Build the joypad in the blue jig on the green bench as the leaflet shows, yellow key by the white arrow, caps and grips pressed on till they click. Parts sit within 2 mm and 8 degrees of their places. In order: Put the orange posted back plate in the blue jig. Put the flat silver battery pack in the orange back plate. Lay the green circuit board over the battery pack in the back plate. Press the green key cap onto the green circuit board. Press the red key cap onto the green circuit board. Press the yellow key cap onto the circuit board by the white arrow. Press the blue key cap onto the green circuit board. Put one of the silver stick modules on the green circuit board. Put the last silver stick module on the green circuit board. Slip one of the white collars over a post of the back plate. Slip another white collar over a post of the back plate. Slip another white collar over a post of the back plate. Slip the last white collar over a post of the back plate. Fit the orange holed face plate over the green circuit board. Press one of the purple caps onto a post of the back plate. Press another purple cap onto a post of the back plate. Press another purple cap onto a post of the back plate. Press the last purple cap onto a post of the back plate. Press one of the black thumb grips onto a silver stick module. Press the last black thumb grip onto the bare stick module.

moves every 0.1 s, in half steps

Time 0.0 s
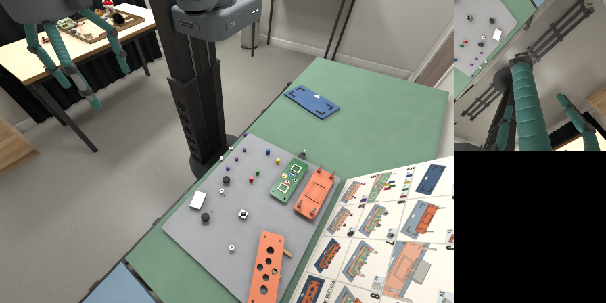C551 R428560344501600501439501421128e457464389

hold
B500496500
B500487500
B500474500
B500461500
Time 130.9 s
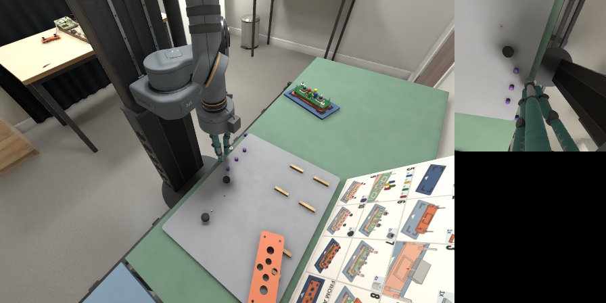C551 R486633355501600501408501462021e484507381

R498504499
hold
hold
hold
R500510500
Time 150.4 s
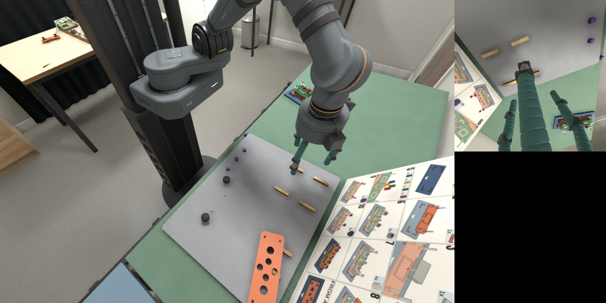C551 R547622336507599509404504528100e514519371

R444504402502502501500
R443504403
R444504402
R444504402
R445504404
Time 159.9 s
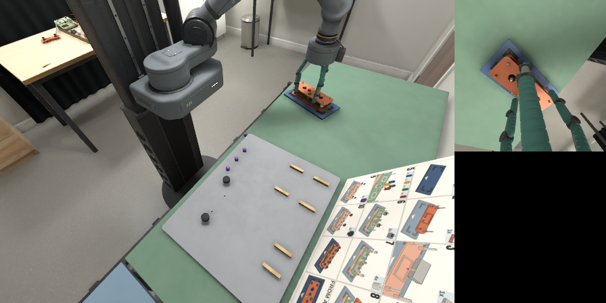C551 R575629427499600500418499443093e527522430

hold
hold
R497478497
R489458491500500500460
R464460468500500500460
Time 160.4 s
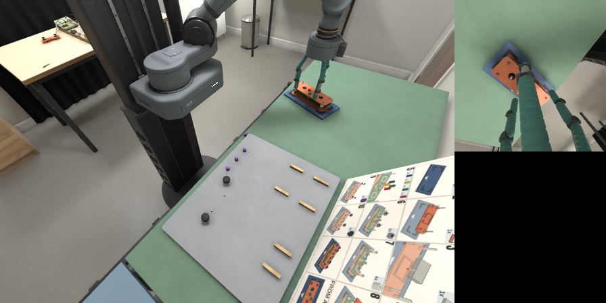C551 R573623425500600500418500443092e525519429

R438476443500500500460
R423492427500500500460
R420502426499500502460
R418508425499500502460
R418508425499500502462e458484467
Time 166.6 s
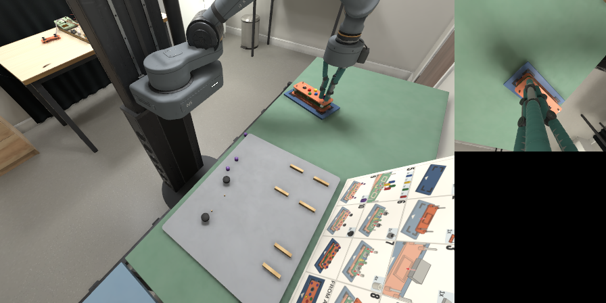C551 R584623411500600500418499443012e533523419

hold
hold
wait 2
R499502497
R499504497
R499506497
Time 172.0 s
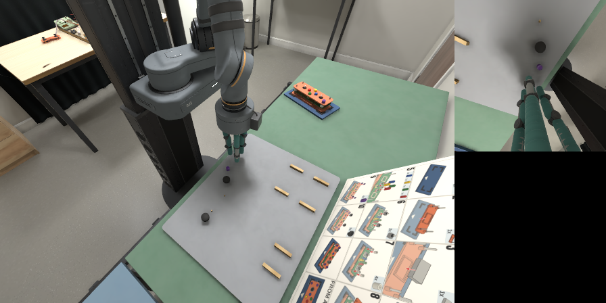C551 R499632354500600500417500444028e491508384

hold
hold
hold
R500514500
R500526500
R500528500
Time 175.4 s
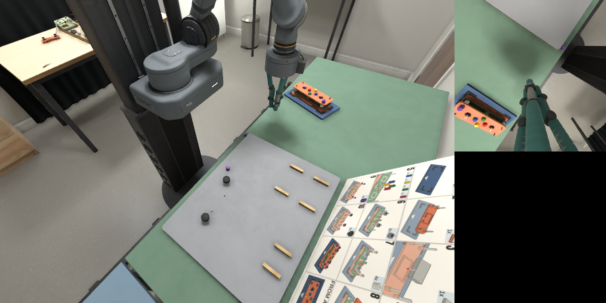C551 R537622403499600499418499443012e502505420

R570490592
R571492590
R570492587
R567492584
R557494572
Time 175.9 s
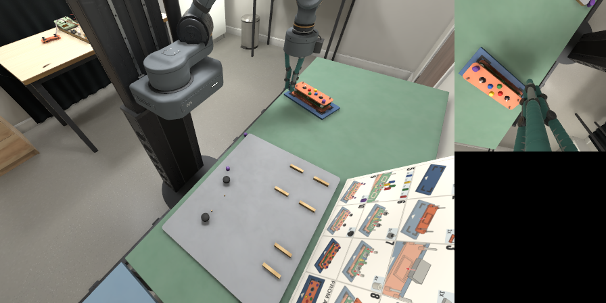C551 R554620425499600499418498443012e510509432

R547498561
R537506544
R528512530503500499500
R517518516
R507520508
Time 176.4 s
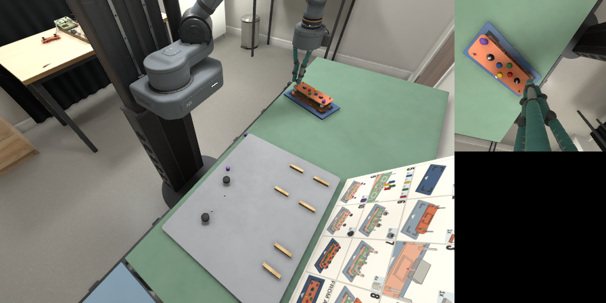C551 R564621438499600500418499443012e517514437

R503512503
hold
hold
hold
hold
R500502500
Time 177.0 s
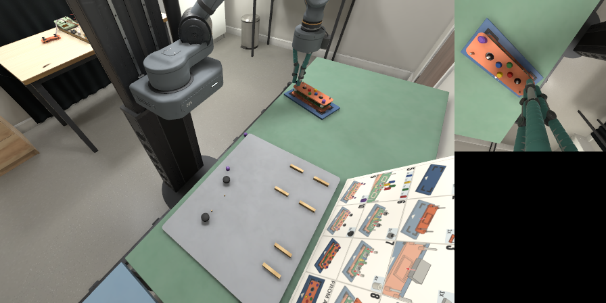C551 R564623439500600500418500443012e517515437

R500504500
R500506500
R500508500
R500510500
R500510500
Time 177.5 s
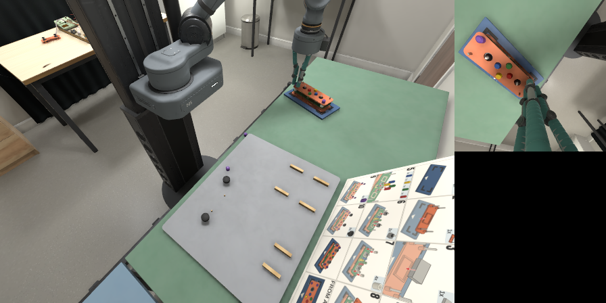C551 R564625439500600500418500443012e518516437

R500510500
R500512500
R500512500
R500514500
hold
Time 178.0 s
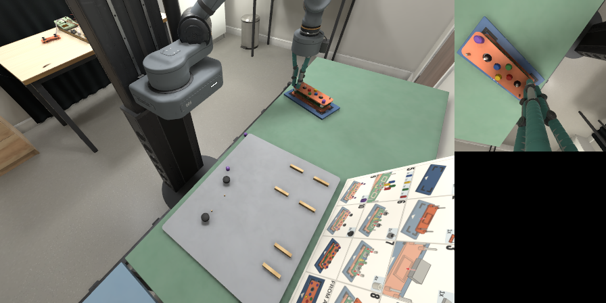C551 R565627439500600500418500443012e519516437

R500508500
R500504500
R500502500
R500500500
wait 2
R500500500500500500510
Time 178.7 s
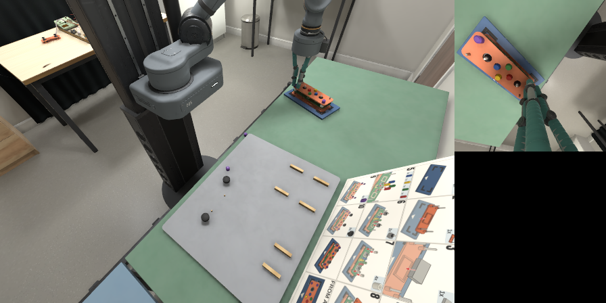C551 R565627439500600500418500443012e519516437

R500500500500500500508
hold
hold
hold
hold
R495478496
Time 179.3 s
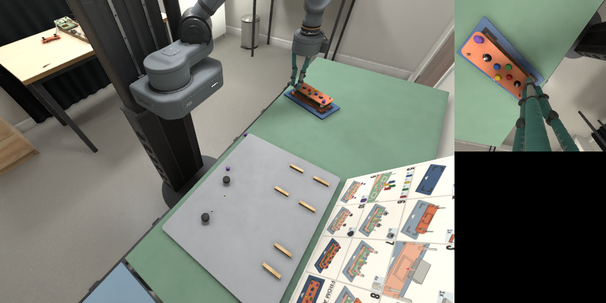C551 R564626439499600500418500443020e519516437

R489458486500500500508
R468462459
R448480432
R436494415e455476464
R431502411
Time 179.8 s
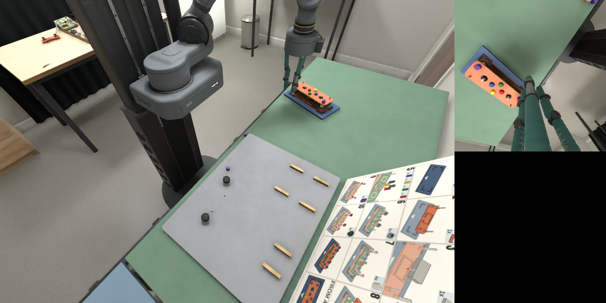C551 R553620423500600501418501443028e509509431

R430506413
R431508411
R432508409
R431506411499502502500
R429506410
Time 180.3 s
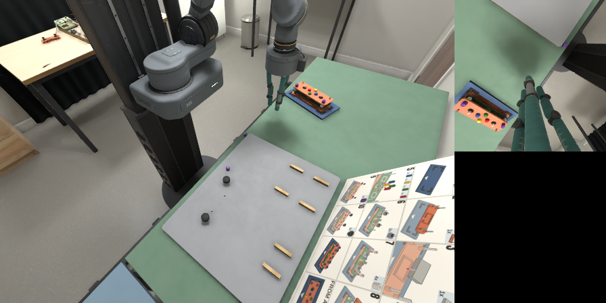C551 R534622400501600501417501444028e500504419

R430508408
R432508409
R431508411
R429506410e480504447
R430506408e480506447
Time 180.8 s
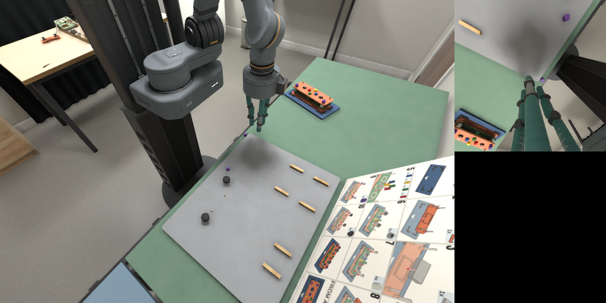C551 R516623376501600502417502444028e495503405

R430508408
R430508408497500503500
R431508411
R435506417
R444508430
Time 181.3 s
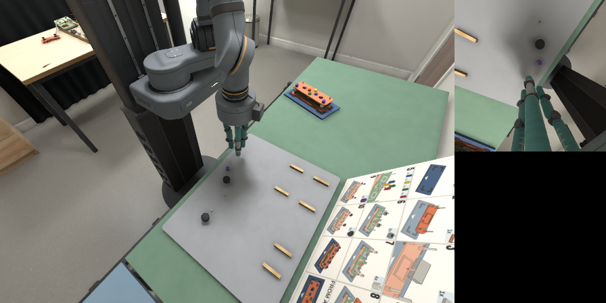C551 R498625353501600501418501443028e490505389

R456510442
R467514456
R477516469499500502500
R485520484
R494520493
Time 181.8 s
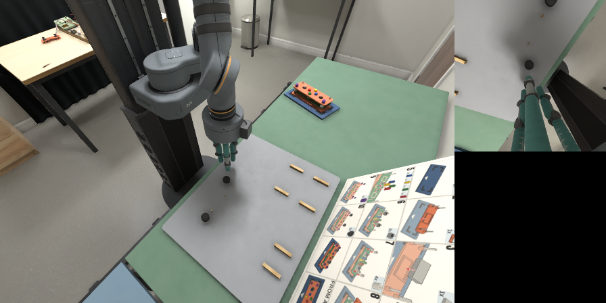C551 R491630344500600501418501443028e487508378

R499514497
hold
hold
hold
hold
R500516500
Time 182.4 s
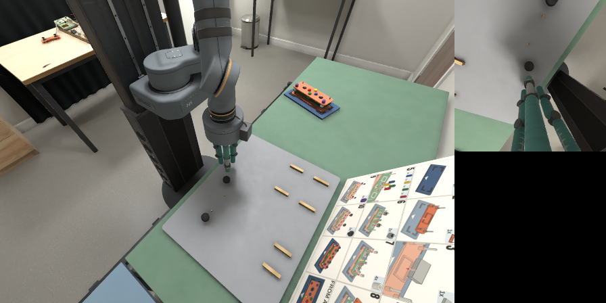C551 R492631344500600500418500443028e487509377

R500530500
R502530501
R502522501
R500512500
hold
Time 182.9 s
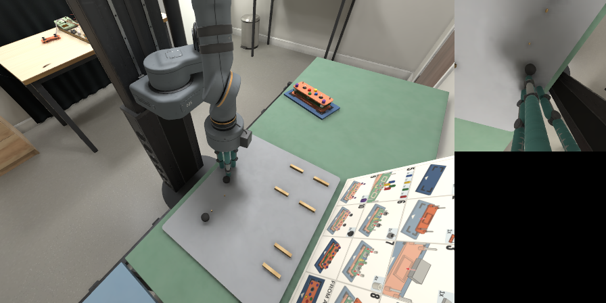C551 R492637344500600501417500444028e488512373

hold
R500500500500500500479
hold
hold
hold
hold
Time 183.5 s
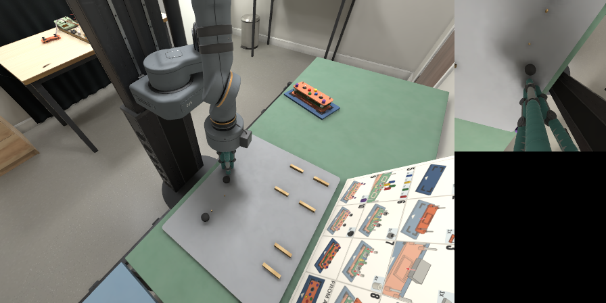C551 R492637344500600501417500444013e488512373

hold
hold
hold
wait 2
R501476503
R505454509
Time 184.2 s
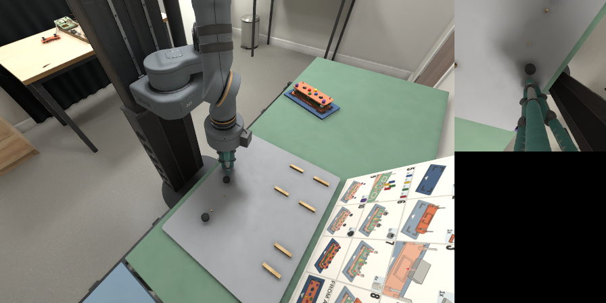C551 R492635344500600500417500444012e488511374

R525452531500492500500
R548462558500484500500
R564476576500480500500e520482575
R569486585502480501500e523490570
R570492587502478501500e523492566
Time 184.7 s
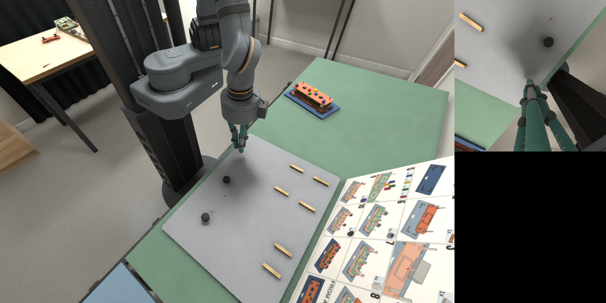C551 R504626359499600500426499433012e492505392

R572492588501478498500
R572492588501478498500
R570492587503478499500
R571492585503478499500
R573492586502478496500
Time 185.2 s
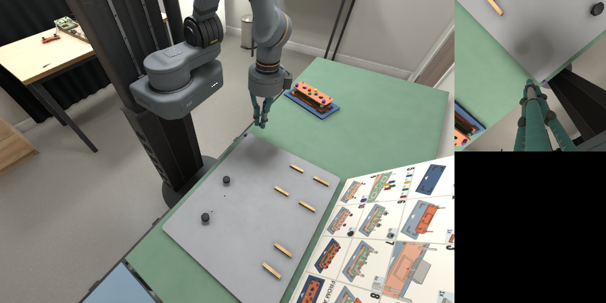C551 R523624383499600499441499419012e498504408

R573492586502478496500
R573492586501478498500
R573492586503482499500
R573492586503486499500
R573492586
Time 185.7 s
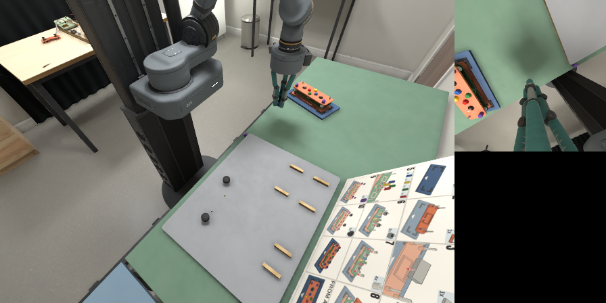C551 R541622406499600499456499410012e505505421

R572492588
R571492585502500496500e526522543
R571492585
R569492585
R567494579
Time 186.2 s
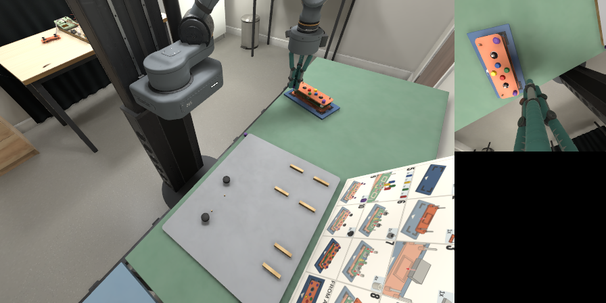C551 R560620429499600499457499410012e513511433

R559498567
R549502556
R536506541
R527512528503500499500
R516518514
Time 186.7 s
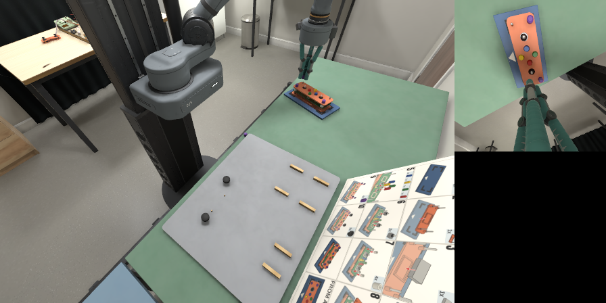C551 R571621443499600499457499410012e521517439

R508520506
R501512503
R500504500
hold
hold
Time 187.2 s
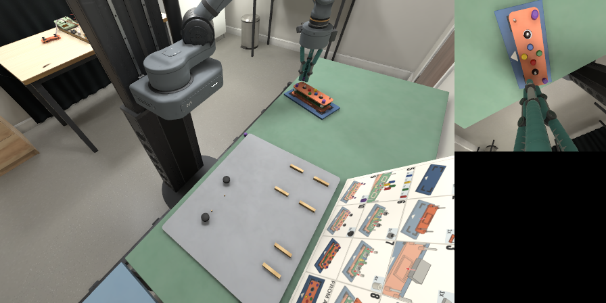C551 R572623444500600500457500410012e523519439

hold
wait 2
R500502500
R501504498
R501508498
R501508498
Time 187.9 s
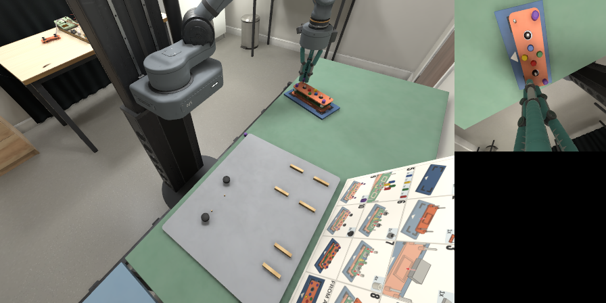C551 R572624444500600500457500410012e523519439

R500510500
R500510500
R500512500
R500512500
R500512500
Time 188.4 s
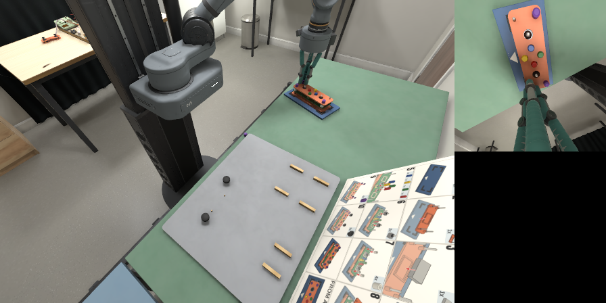C551 R572626444500600500457500410012e524520439

R500514500
R501510498
R501506498
R501502498
R501500498
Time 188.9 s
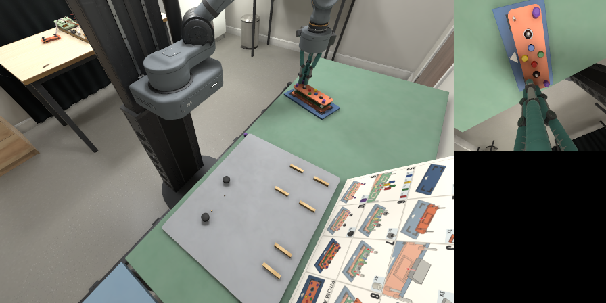C551 R572627444500600500457500410012e524520439

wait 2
R500498500
hold
R500500500500500500510
R500500500500500500508
hold
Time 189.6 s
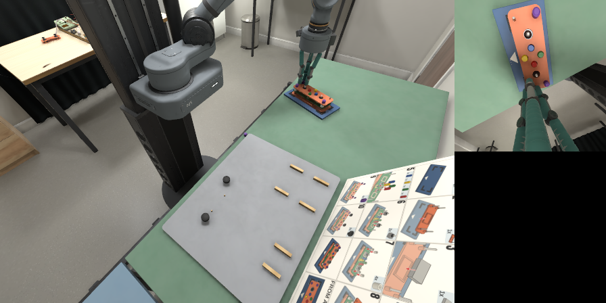C551 R572627444500600500457500410020e524520439

hold
hold
hold
R496478498
R489460491
R465464466
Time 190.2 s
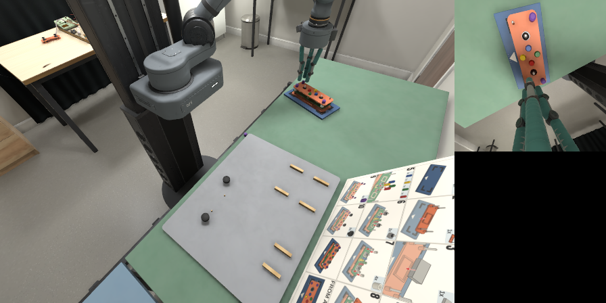C551 R571621442500600500457500410020e522517439

R440482444500500500506e451466477
R427498433e448470474
R423506429
R422512426
R422512425
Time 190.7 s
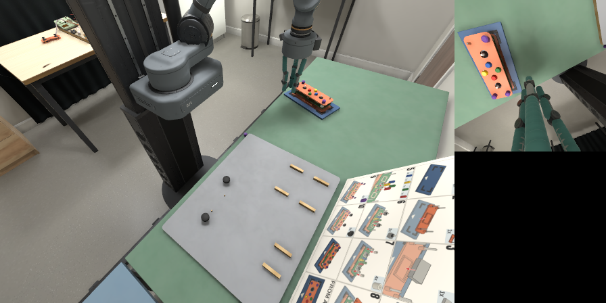C551 R551622424501600501457501410026e509509431

R422512426
R422512426498502504500
R422512426
R422512426
R420514426
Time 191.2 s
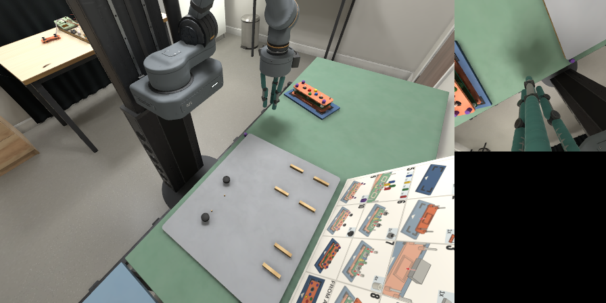C551 R530625404500600501457501410026e500504421

R421514424e475496460
R425512428e474500466
R431512435e471506467
R443512447e478506472
R454514457e487510472
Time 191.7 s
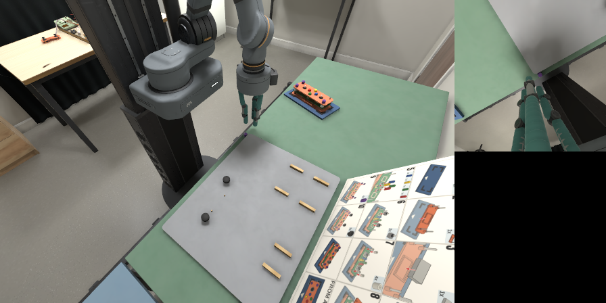C551 R512628388501600501457501410026e492504411

R468518465
R478520477
R488520488
R494520495
R499514497
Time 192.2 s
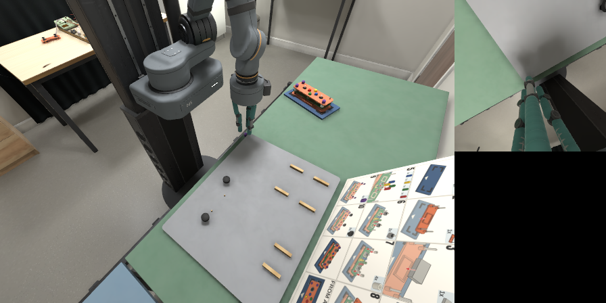C551 R508634383500600501457501410026e492507404

hold
hold
hold
hold
R500512500500500500494
R498522499
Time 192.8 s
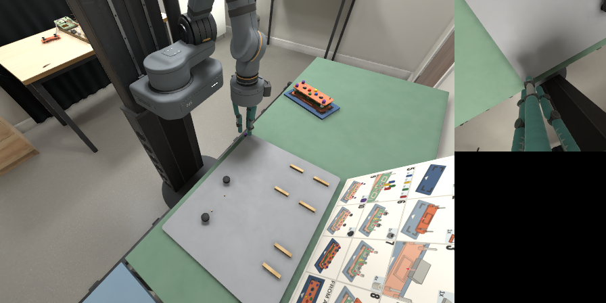C551 R508635383500600500457500410026e493508403

R498522499
R501514498
R500508500
hold
hold
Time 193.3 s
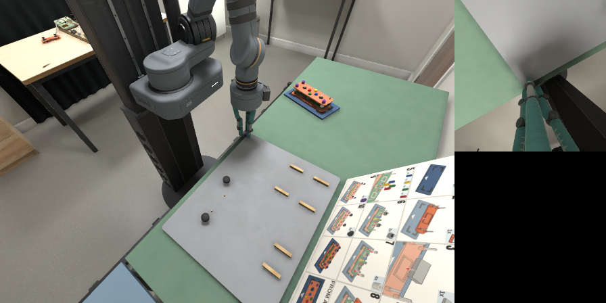C551 R508638383500600500457500410020e495510401

R500502500
R500500500
R500500500500500500487
hold
hold
hold
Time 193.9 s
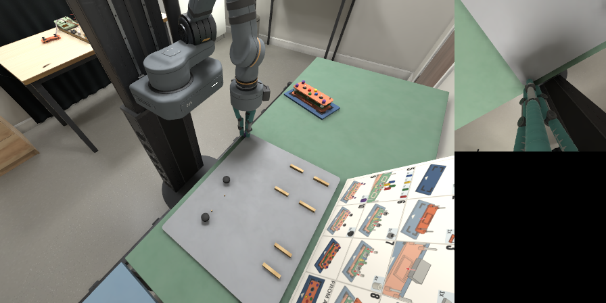C551 R508638383500600500456500410012e494510401

hold
hold
hold
hold
R500476500
R505452503
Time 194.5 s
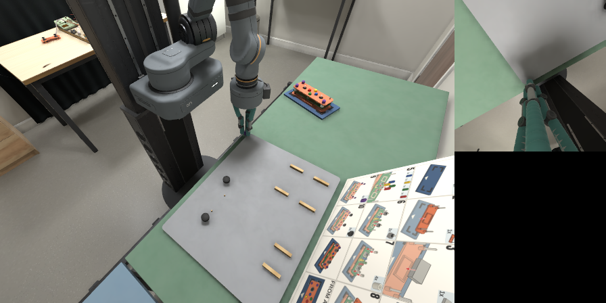C551 R508634383500600500456500410012e494508403

R527444513
R556450521
R582464531
R599480539
R604488541
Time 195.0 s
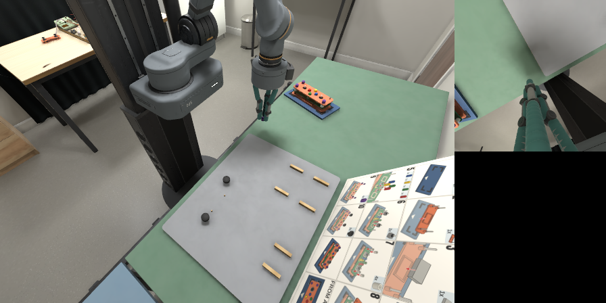C551 R524624389499600499456499410012e497505413

R606488542
R608488543503498497500
R609488541
R609490541e552528515
R606490542e552532517
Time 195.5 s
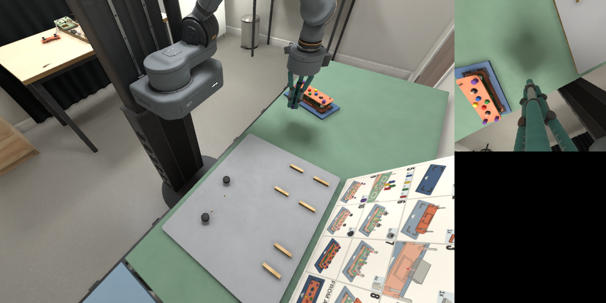C551 R555621401498600500457500410012e511510417

R605488544
R606488542
R603492539
R598492536
R584494532
